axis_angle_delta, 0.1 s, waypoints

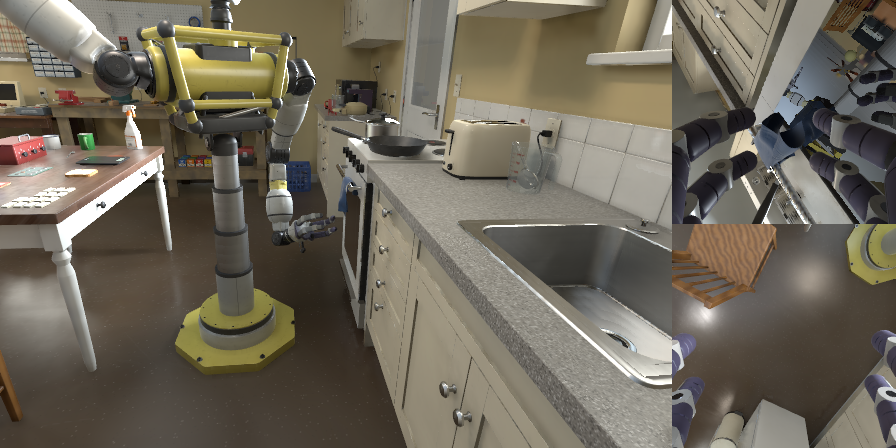R 385 -813 1337, 0 0 -100, 0 100 0, 202, tips 29 -117 235, 29 116 235, -29 116 235, -29 -116 235. L 128 443 550, 82 30 49, -12 92 -36, 66, tips 29 46 234, 29 -46 234, -29 -46 235, -29 46 234. Camera 1513 -587 1246, -73 57 -38, 61 79 3

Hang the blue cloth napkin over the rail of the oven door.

right position: 0.0 0.0 -0.1; thumb: 0.0 0.0 0.0; index: 0.0 0.0 0.0; middle: 0.0 0.0 0.0; ring: 0.0 0.0 0.0
left position: 0.2 1.0 1.8; rotation: 0.50 -0.86 0.02 5.0; index: 0.0 0.0 0.0; middle: 0.0 0.0 0.0; ring: 0.0 0.0 0.0
